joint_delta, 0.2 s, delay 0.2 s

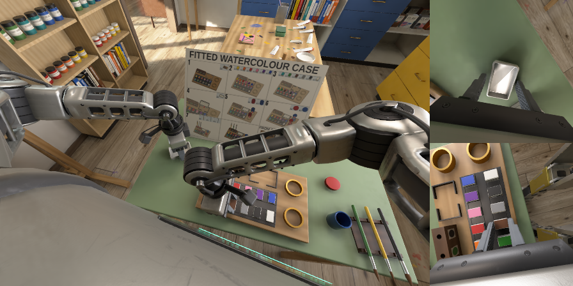R joints 75 -9 -113 102 -101 95 22, 227 19 39, 2 -37 -93, -100 -6 0, 29. L joints 54 60 -83 115 -117 76 8, 350 246 19, 0 0 -100, 75 66 0, 64. Torso joints 469. Base. Head 20 56. Camera 106 24 510, 53 19 -83, 34 -94 0

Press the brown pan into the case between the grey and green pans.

R496503492497493492497471 L501499501499501501499500 E499500
